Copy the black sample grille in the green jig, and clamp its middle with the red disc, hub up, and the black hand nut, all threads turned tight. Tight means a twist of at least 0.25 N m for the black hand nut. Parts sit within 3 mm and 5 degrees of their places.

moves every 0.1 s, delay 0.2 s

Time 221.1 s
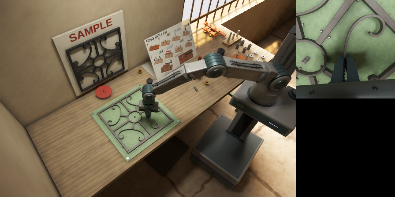C552 R502776429500600500599500489004e578670431

R501509500501500499500
R500508500
R500507500
R501505500
R502503500
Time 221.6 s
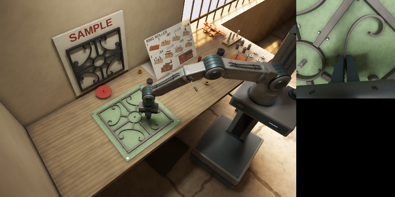C552 R503780429501600501599500489004e577673430

R503501500
R503500499
R502501500
hold
hold
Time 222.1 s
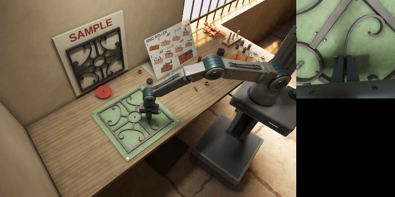C552 R504781429500600501599500488004e577673430

R501501500500500500510
R501500500500500500507
R500500500
hold
R500495500
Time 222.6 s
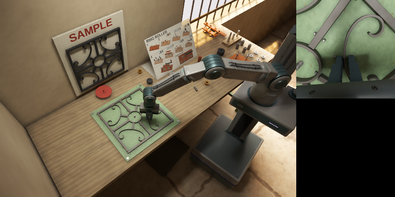C552 R504781429500600500599500488011e577673430

R501485500
R506478504500499500500
R515475512500497500500
R527478522500496500533
R538485530500494500500e518458519
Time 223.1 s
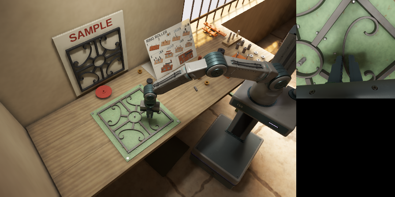C552 R507774431500600500600500490011e580665431

R546493535500493500500e519461523
R550497538500493500500e520465525
R551499539500493500500e520469526
R551500540500492499500e519473527
R551500540500492499500e519476527
